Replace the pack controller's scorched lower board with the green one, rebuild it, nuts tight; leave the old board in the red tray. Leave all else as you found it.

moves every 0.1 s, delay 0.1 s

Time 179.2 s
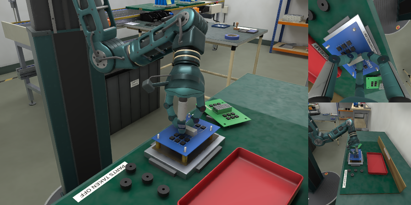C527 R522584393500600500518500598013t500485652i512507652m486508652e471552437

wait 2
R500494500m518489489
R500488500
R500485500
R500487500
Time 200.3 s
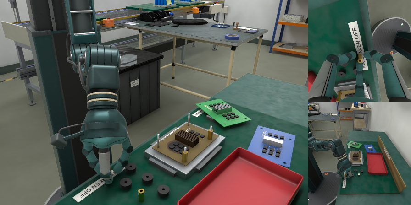C527 R479597364500600500490500600023t500481652i518510652m483510652e454555441

R500492500
R500483500
R500476500
R501473500
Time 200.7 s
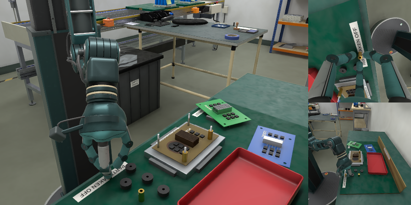C527 R479593364500600500490500600022t500481652i517510652m483510652e454555440

R506472501
R514474502
R527484505
R538494507
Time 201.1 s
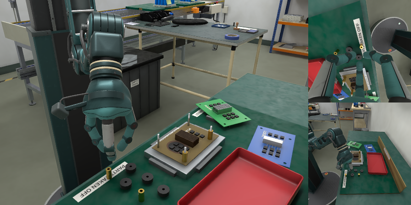C527 R484580364500600500490500600022t500481652i517510652m483510652e457554435

R544500508
R547501508
R547501509
R545502508
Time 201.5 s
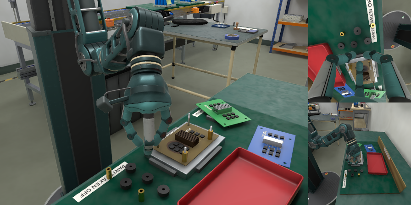C527 R503580368500600500490500600022t500481652i517510652m483510652e464553431

R539501507
R531500506
R522500504
R514501503
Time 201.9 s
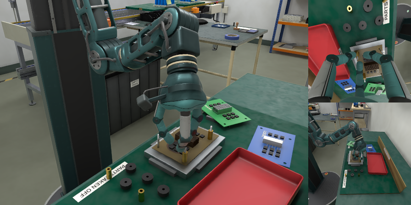C527 R519580371500600500490500600022t500481652i517510652m483510652e472550428

R507500501
R502500500
hold
hold
hold
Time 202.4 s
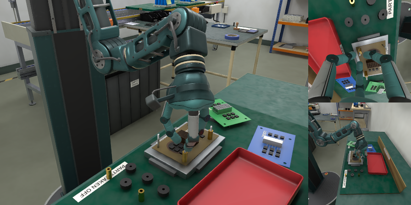C527 R522580371500600500490500600022t500481652i517510652m483510652e474550427

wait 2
R499505499
R498511497
R498515498
R499517500
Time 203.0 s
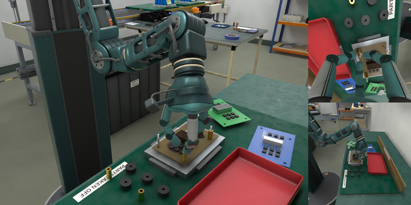C527 R522583371500600500490500600022t500481652i517510652m483510652e474550428

R500515500
R500510500t500502500i499499500m502499500
R500506500t500505500i497498500m504498500
hold
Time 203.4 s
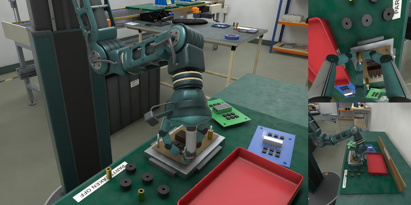C527 R521589370500600500490500600022t500481652i517510652m483510652e472551429

R500501500t500505500i497498500m504498500
Rt500505500i497498500m504498500
Rm499500500
Rt500505500i497498501
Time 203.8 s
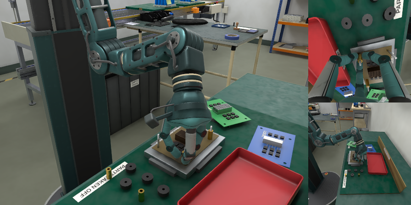C527 R522590370500600500490500600013t500487652i514508652m487508652e472551429

Rt500499500i497498501
Rt500499500i496498500
Rt500501500i499499500
Rt500505498i496497497m505497498
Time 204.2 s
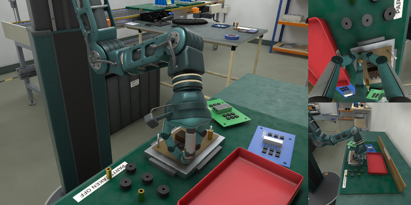C527 R521590370500600500490500600010t500489653i510506653m485508652e472551429

Rt500508497i492495495m509495496
hold
Ri493496496
hold
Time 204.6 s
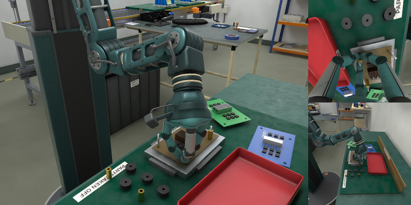C527 R521590370500600500490500600007t500491652i509505652m486508652e472551429

hold
R500491500t500506497m509495496
R500481500i493496496
R500473500m509495495
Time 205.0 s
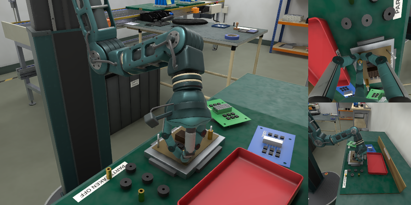C527 R521588370500600500490500600006t500491652i509505652m486508652e472551429

R498471498i492496496
R489476491m510495495
R478483483t500507496i492496495
R468491475i492496495
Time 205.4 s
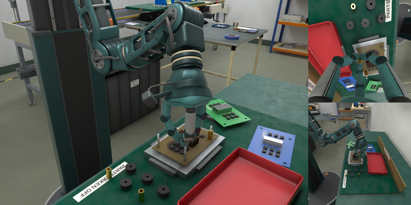C527 R519577369500600500490500600006t500491652i509505652m487508652e474549426

R460497470i492496495m510495495
R457500468i492496495m511494494
R458500468
R461501470i491496495m511494494
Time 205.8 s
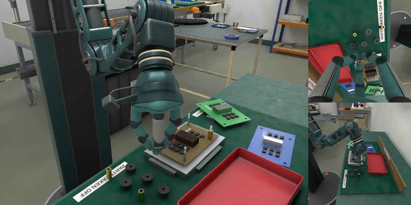C527 R503575357500600500490500600006t500492652i509505651m486508652e469549421

R466505474t500507496m511494494
R475517481
R485529488
R493534495
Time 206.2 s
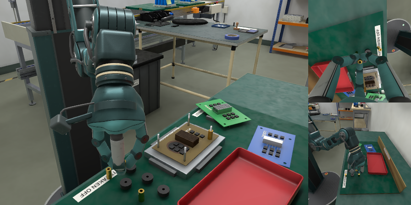C527 R488578345500600501490499600006t500492652i509505651m487508652e464549418

R498532499499499500500
R500525500
R500517501
R500508500
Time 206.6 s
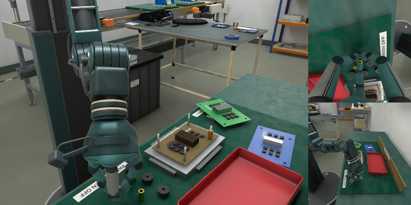C527 R486591344500600500489500599006t500492652i509505651m487508652e461551421

R500503500
Ri491496496m512494494
hold
Ri491496496m512494494
